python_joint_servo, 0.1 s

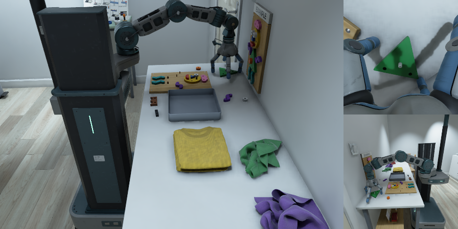R joints 36 41 61 52 0 67 15, 313 -609 18, 0 0 -100, -4 -100 0, 125, tips 0 -71 158, 124 0 138, 0 73 158, -124 0 138. Torso joints 509. Base. Camera -1126 -370 644, 84 4 -54, 3 -100 -3
arm.servo_j([0.630, 0.710, 1.063, 0.904, 0.007, 1.175, 0.266])
arm.gripper.move(0.125)
arm.move_thumb(0.000, -0.071, 0.158)
arm.move_index(0.124, 0.000, 0.138)
arm.move_middle(0.000, 0.073, 0.158)
arm.move_ring(-0.124, 0.000, 0.138)
torso.move(0.509)
base.move(0.000, 0.000, 0.000)

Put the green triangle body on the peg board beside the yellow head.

arm.gripper.move(0.118)
arm.move_thumb(0.000, -0.066, 0.158)
arm.move_index(0.123, 0.000, 0.138)
arm.move_middle(0.000, 0.069, 0.158)
arm.move_ring(-0.123, 0.000, 0.139)
